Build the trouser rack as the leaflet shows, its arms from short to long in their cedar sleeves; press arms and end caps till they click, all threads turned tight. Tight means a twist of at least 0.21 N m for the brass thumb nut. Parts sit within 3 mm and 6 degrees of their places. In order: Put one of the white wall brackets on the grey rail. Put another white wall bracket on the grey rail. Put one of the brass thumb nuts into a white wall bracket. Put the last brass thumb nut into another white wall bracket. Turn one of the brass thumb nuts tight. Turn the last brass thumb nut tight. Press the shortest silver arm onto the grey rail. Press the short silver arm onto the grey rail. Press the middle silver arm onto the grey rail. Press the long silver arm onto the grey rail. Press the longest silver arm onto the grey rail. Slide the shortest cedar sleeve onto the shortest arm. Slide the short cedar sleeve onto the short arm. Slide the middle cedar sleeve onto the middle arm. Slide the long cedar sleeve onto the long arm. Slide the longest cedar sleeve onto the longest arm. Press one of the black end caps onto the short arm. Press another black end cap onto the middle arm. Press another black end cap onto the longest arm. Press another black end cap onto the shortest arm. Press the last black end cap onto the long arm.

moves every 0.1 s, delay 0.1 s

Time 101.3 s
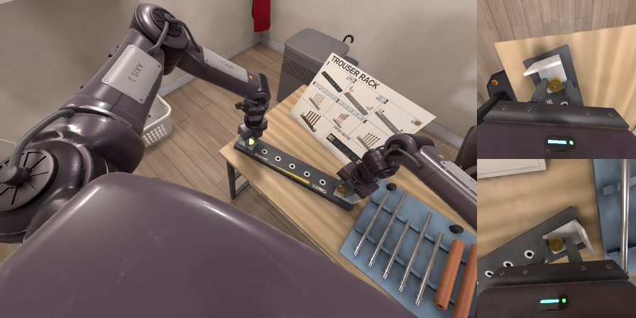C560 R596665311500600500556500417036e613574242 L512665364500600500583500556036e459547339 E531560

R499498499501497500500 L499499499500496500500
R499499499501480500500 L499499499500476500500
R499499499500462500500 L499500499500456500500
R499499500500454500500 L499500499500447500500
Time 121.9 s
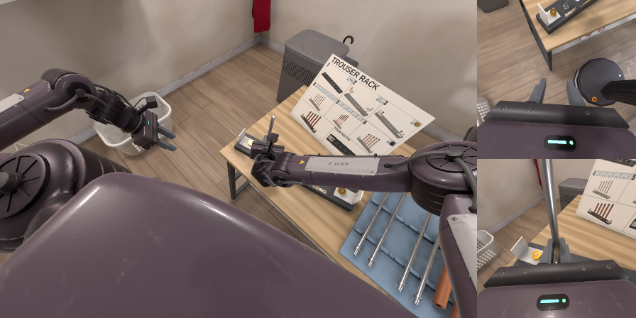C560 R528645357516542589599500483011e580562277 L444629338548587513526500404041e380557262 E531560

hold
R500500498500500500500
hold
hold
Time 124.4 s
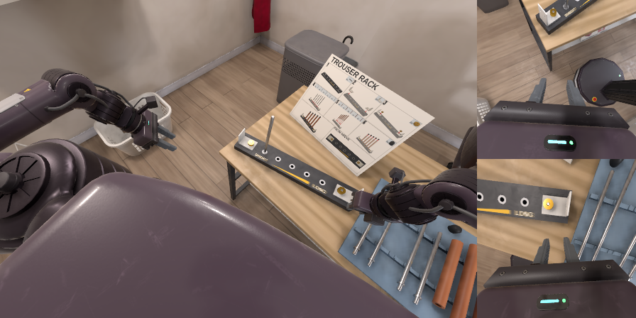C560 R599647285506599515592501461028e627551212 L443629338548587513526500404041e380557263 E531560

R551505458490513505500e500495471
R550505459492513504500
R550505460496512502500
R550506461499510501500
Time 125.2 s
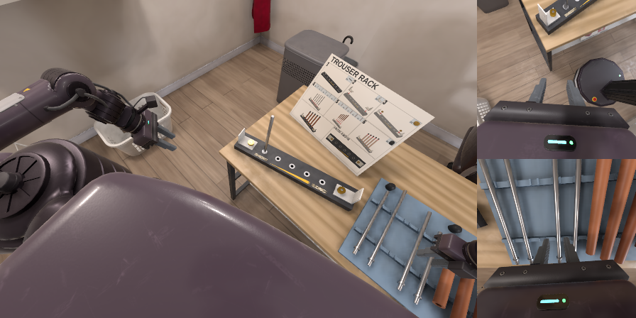C560 R643653252499600501576501435028e624551189 L443629339548587513526500404041e380557263 E531560

R516512489500502499500
R507510494
R502505497
hold
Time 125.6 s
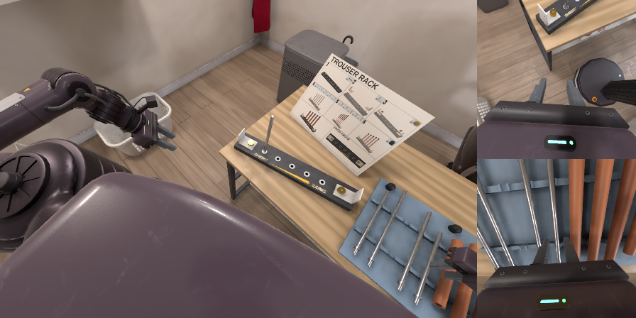C560 R649658248500600500574500433028e624552189 L443629339548587513526500404041e380557263 E531560

hold
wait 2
R499499500
R498499501
hold
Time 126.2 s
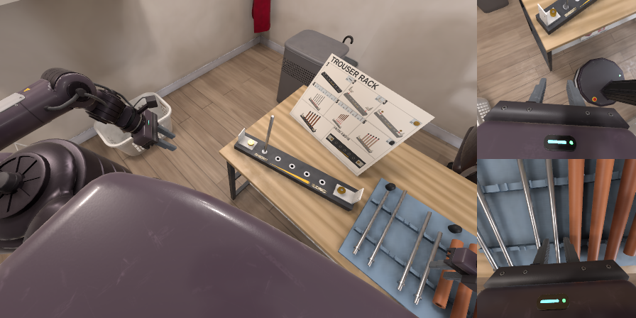C560 R649659248500600500574500433028e624552189 L443629339548587513526500404041e380557263 E531560

hold
hold
R500506498
R500514498
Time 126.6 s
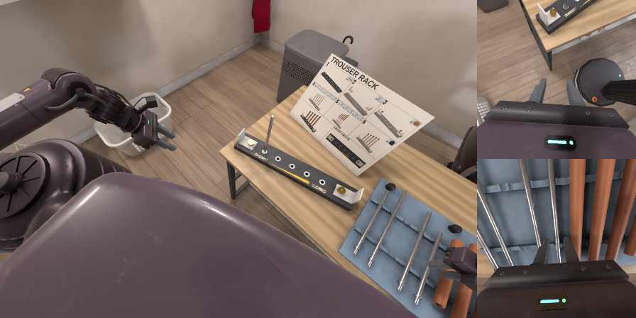C560 R649660248500600500575500433028e625552189 L443629339548587513526500404041e380557263 E531560

R500521498e504502513
R500525499e503504514
R500520500
R499514499
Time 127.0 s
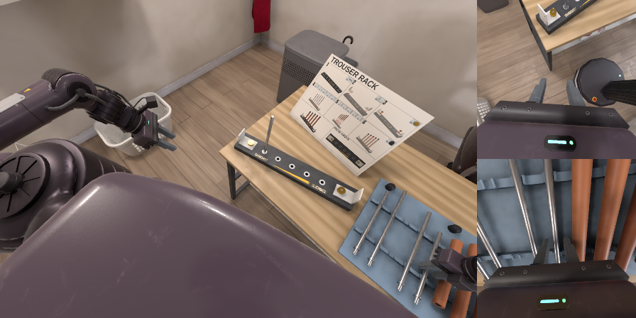C560 R649669248500600500575500433028e625554193 L443629339548587513526500404041e380557263 E531560

R499506499
hold
hold
R500499500500500500472
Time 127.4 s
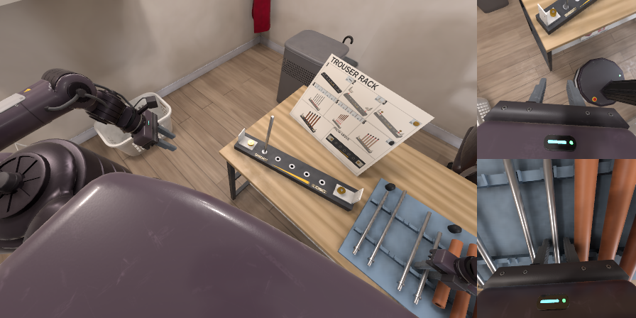C560 R649672248500600500574500433028e625555195 L443629338548587513526500404041e380557263 E531560

hold
hold
hold
hold
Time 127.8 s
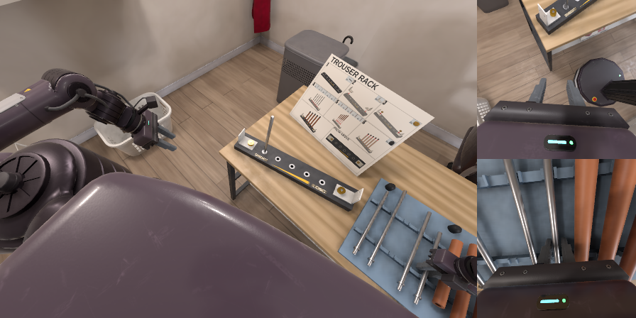C560 R649672248500600500574500433012e625555195 L443629338548587513526500404041e380557263 E531560

hold
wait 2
R499492499
R499484499
R500475500501499499500
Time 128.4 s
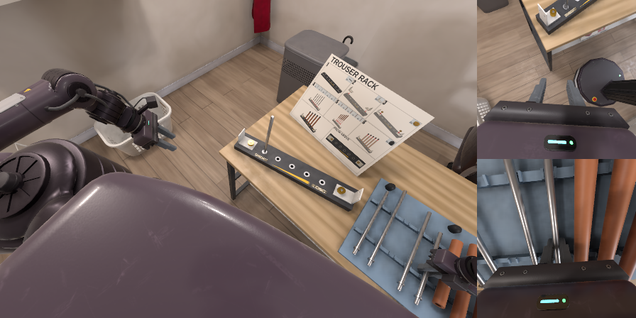C560 R648670248500600500574500433011e625555194 L443629338548587513526500404041e380557263 E531560

R499467501502498498500
R495462506505495496500
R490461513509491493500
R481464525512487491500
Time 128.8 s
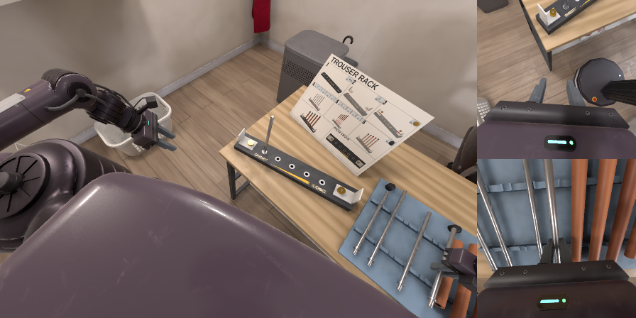C560 R648657249503600504577500436011e623551185 L443629338548587513526500404041e380557263 E531560

R472470536515484490500
R465478545516482490500
R460485550517482491500
R458490552517483493500
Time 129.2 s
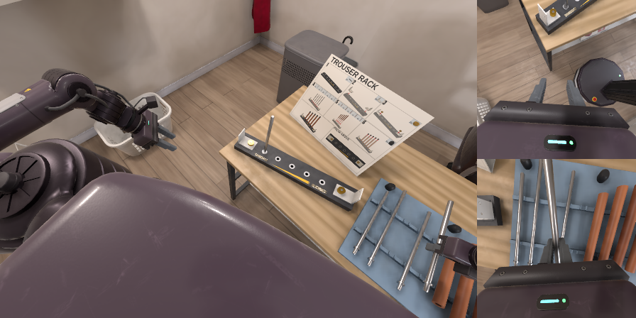C560 R637644264514595527590499456011e620550177 L444629339548587513526500403041e380557263 E531560

R457492551517485495500
R456494551517486496500
R455495550517487497500e510503527
R454496549516489497500
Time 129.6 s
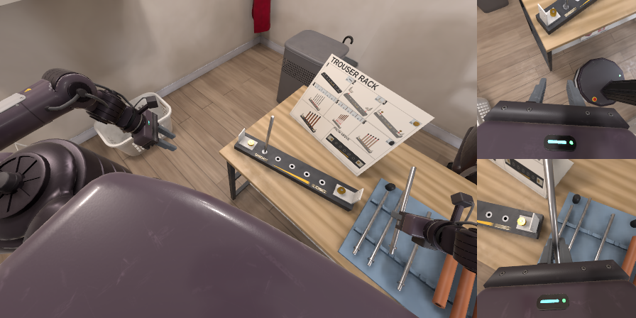C560 R617640287512584554598500479011e622551181 L444629339548587513526500404041e380557263 E531560

R454496549516490497500
R453497547516491499500
R453496547516492499500
R452496546517493499500e502520549
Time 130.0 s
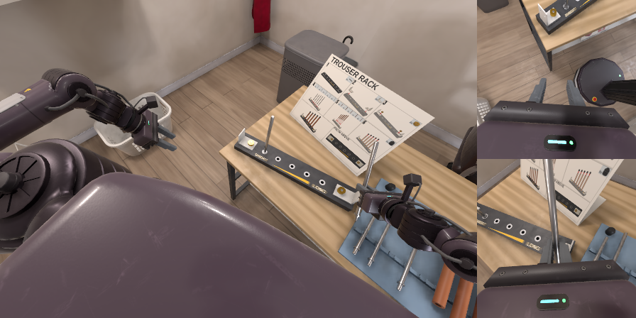C560 R594638311504566575600500495011e626557202 L444629338548587513526500404041e380557263 E531560

R451496545517494500500e497523552
R451495543517495500500e491527552
R450494541517497500500e485531552
R449494539518498500500e478535552
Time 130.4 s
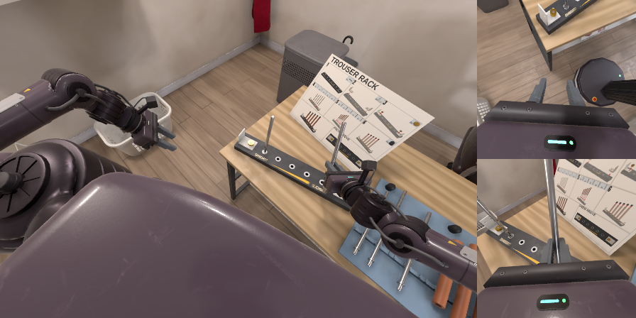C560 R575637328497548588600500503011e624565219 L444629338548587513526500404041e380557263 E531560

R449494537518499501500e471537549
R452494532518500501500e464538544
R458495526518502500500e459538538
R466499519517503500500e458536530
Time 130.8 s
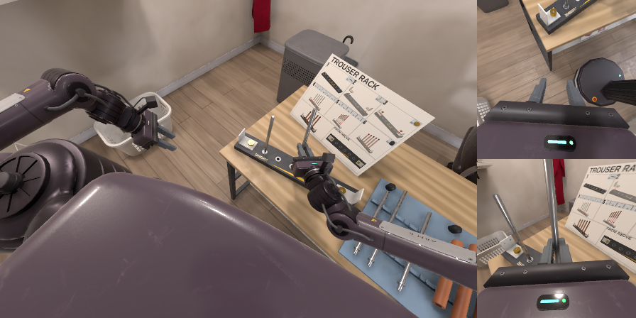C560 R553634344495524597600500505011e612581240 L444629338548587513526500404041e380557262 E531560

R474502512515504500500e460532521
R485503505511503500500
R493503501507501500500
R498502499
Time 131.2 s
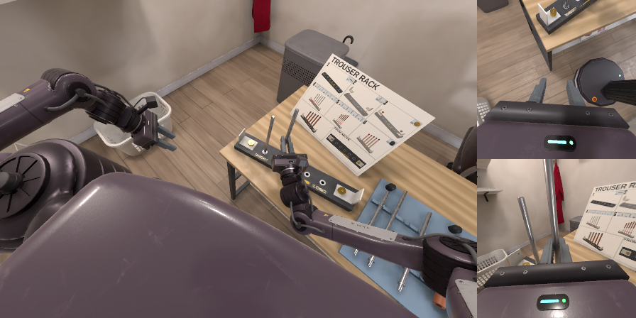C560 R541634350500503600600500500011e597594248 L444629338548587513526499404041e380557262 E531560

hold
hold
hold
hold
hold
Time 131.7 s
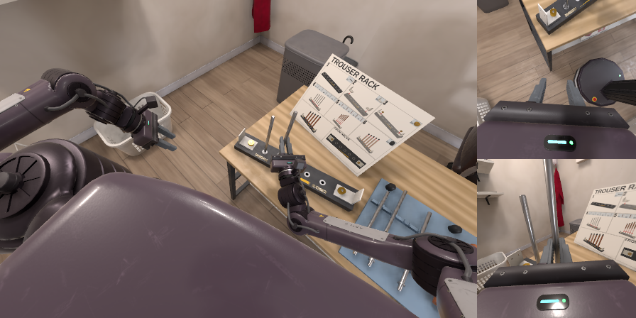C560 R541635350500500600600500500011e595595249 L444629338548587513526499404041e380557262 E531560

R501499498
hold
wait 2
R500501499501500500500
R500503499
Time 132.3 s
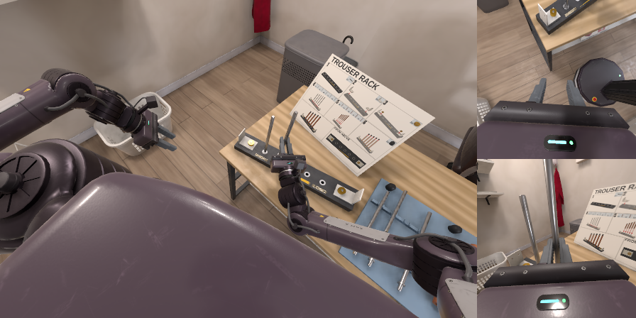C560 R541635350500500600600500500011e595595249 L444629338548587513526500403041e380557262 E531560

R501504499
R501504500
R501505500
R500505499
